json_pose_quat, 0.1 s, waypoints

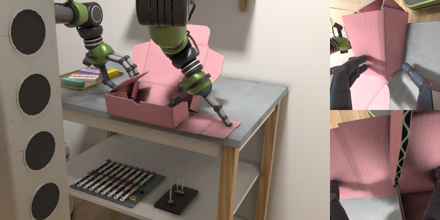R 469 -132 758, 8 0 -100, 5 100 0, 126, tips 0 -102 127, 12 103 128, -12 102 129. L 472 121 839, 12 -72 -68, 13 69 -71, 77, tips 0 47 146, 12 -46 146, -12 -47 147. Base. Camera -512 -556 1170, 83 45 -34, 48 -88 2
{"right": {"position": [0.469, -0.132, 0.758], "rotation": [0.038, 0.025, 0.999, 0.001], "gripper": 0.126, "thumb": [0.000, -0.102, 0.127], "index": [0.012, 0.103, 0.128], "middle": [-0.012, 0.102, 0.129]}, "left": {"position": [0.472, 0.121, 0.839], "rotation": [0.079, 0.035, 0.916, -0.391], "gripper": 0.077, "thumb": [0.000, 0.047, 0.146], "index": [0.012, -0.046, 0.146], "middle": [-0.012, -0.047, 0.147]}, "base": [0.000, 0.000, 0.000]}

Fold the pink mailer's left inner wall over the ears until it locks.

{"right": {"position": [0.465, -0.134, 0.747], "rotation": [0.032, 0.026, 0.999, -0.011], "thumb": [0.000, -0.098, 0.130], "index": [0.012, 0.094, 0.135], "middle": [-0.012, 0.104, 0.127]}, "left": {"position": [0.474, 0.118, 0.835], "rotation": [0.081, 0.036, 0.913, -0.398], "gripper": 0.057, "thumb": [0.000, 0.040, 0.145], "index": [0.012, -0.040, 0.146], "middle": [-0.012, -0.042, 0.147]}, "base": [-0.001, 0.000, 0.000]}
